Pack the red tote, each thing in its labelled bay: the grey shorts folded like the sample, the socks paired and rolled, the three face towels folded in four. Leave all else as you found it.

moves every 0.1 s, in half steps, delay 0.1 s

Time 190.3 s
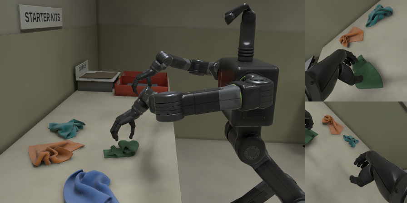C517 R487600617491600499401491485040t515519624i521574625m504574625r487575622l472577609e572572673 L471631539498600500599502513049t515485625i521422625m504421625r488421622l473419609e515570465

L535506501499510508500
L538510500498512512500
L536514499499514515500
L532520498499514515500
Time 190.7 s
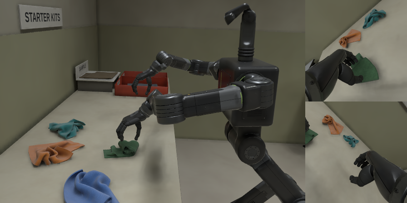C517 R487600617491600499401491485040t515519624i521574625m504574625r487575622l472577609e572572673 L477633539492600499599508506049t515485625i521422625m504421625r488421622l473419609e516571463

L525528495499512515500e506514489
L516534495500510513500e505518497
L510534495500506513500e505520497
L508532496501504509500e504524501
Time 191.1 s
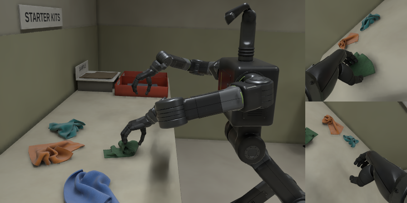C517 R487600617491600499401491485040t515519624i521574625m504574625r487575622l472577609e572572673 L481638539483598500598517499049t515485625i521422625m504421625r488421622l473419609e517574461

L507530498502502507500e503522503
L504522499500500506500
L503516499
hold
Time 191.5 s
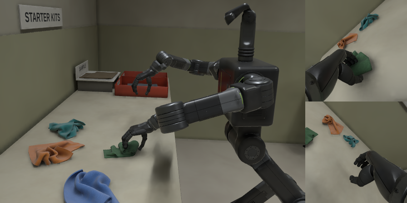C517 R487600617491600499401491485040t515519624i521574625m504574625r487575622l472577609e572572673 L481643539478598500597522498049t515485625i521421625m504421625r488421622l473419609e517578462

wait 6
Lm501501500
hold
hold
Lm500501500
hold
Lt500495500i500505500m499505500r500505500l500505500
L501500498501500503500
L498500499501500504500t500495500i500505500m500505500r500506500l500505500
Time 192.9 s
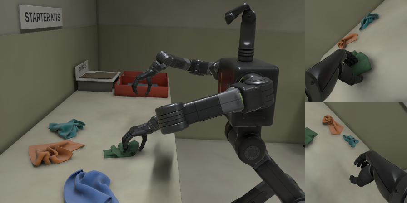C517 R487600617491600499401491485040t515519624i521574625m504574625r487575622l472577609e572572673 L481644539478597500597522498047t515484625i521422625m504422625r488422622l473420609e518579462

L498500499500500506500t500495500i500505500m500505500r500506500l500505500
L496498499500500506500i500505500m500505500r500506500l500505500
L496500499501500504500t500495500i500505500m500505500r500506499l500505500
L494500498500500506500t500495500i500505500m500505500r500506499l499505500
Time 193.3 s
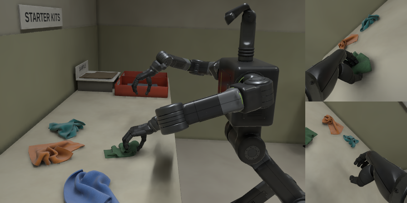C517 R487600617491600499401491485040t515519624i521574625m504574625r487575622l472577609e572572673 L481644539474597500597526498035t515478625i521428625m504428625r488429622l473427609e518579462

L494500498501500509500t500494500i500505500m500506500r500506500l499505500
L496500499501500511500t500494500i500505500m500506500l500505500
L496500499501500511500t500494500i500505500m500506500r500505500l500505500
L496500499501500509500t500494500i500506500m500506500r500506500l500505500
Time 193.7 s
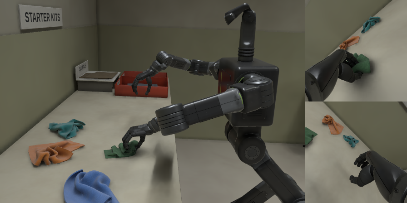C517 R487600617491600499401491485040t515519624i521574625m504574625r487575622l472577609e572572673 L479644539469595501595531498024t515473625i521434626m504434626r488436622l472433609e518580462

L496498499500500506500t500493499i500506499m500506499r500506500l500505500
L494498498500500506500t500492499i500507500m500507499r500506500l500505500
L494500498500500506500t499496499i500506500m500507499r500506499l500505500
L497500497i500507499m500506499r500507499l500505500
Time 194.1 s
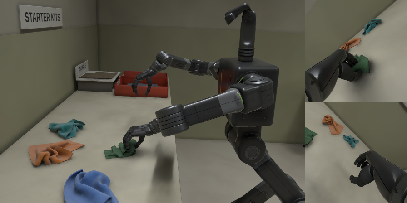C517 R487600617491600499401491485040t515519624i521574625m504574625r487575622l472577609e572572673 L478644539465594501594535498016t516470625i521438626m504439626r487441622l472439609e518581463

L499498497i500509499m500507499r500506499l500505500
Li500508499m501507499r500506500l500505500
L499500497i500509499m501507499r500506500l500505500
Li500503499m500508499l500505500
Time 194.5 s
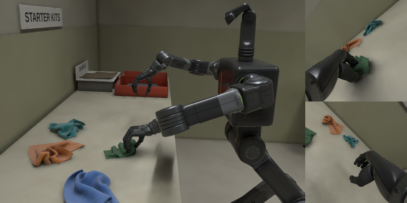C517 R487600617491600499401491485040t515519624i521574625m504574625r487575622l472577609e572572673 L477643539462593501593538498014t515472626i521443627m504444627r487448622l472446609e518581463

Li500502499m500508499r501504499
Lt500488498i499508498m500504498
Lt500481496i499510497m501505497
Lt501476494i499512496m501506496
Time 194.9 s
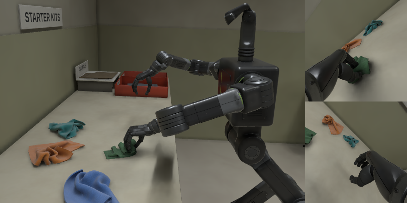C517 R487600617491600499401491485040t515519624i521574625m504574625r487575622l472577609e572572673 L477643539462593501593538498012t516474626i521447626m503447627r487451623l472451609e518581463

Lt501476493i499513495m501507496
hold
hold
hold
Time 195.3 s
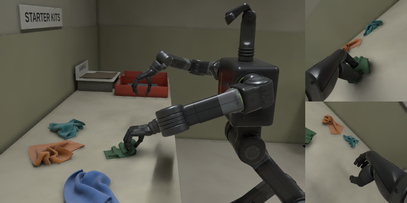C517 R487600617491600499401491485040t515519624i521574625m504574625r487575622l472577609e572572673 L477643539462593501593538498009t516472626i521448626m504448626r487451623l472451609e518581463

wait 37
L503500499499500496500
L503496499501500492500
L501492498500498487500e496484501
L501488496501498484500e496480499
L501484498500498479500e496476499
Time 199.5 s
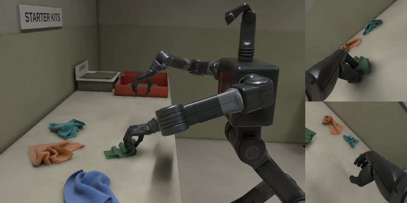C517 R487600617491600499401491485040t515519624i521574625m504574625r487575622l472577609e572572673 L477643539466594501594534498009t516472626i521449626m504448626r487451623l472451609e518580463

L501480498499498477500e497476497
L501478498499498472500e494474498
L501476498500496468500e494474500
L497476497500496466500e496474501
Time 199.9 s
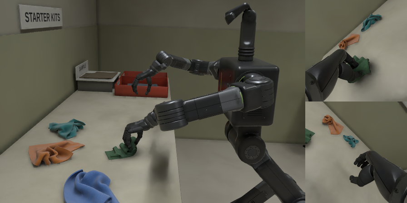C517 R487600617491600499401491485040t515519624i521574625m504574625r487575622l472577609e572571673 L478640539481598500598519500009t516473626i521449626m504448626r487451623l472451609e517576462

L496474499500496466500e496478505
L494476498500496466500e496478505
L496476499501494465500e495482509
L494478498503494465500e495482509
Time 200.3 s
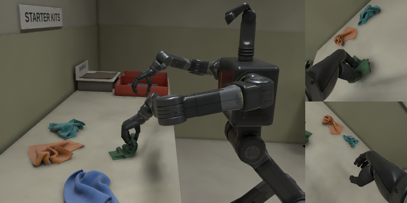C517 R487600617491600499401491485040t515519624i521574625m504574625r487575622l472577609e572571673 L478636539503600500600497502009t516473626i521450626m504448626r487451623l472451609e516571462

L492478498502494467500
L493482496502496467500
L493486496500496466500
L491492495503494465500i499510496
